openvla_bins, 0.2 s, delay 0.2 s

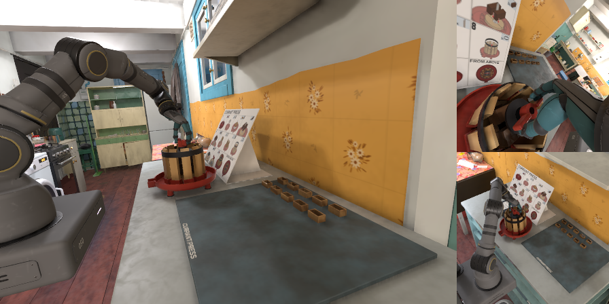R -165 -41 795, 8 98 21, 70 9 -70, 54, tips 6 7 104, 17 72 105, 7 74 105. Base. Camera 282, -8 -98 -20

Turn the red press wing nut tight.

128 128 128 128 128 128 115 128 128 128 128 128 128 128 128 128 128 128 128
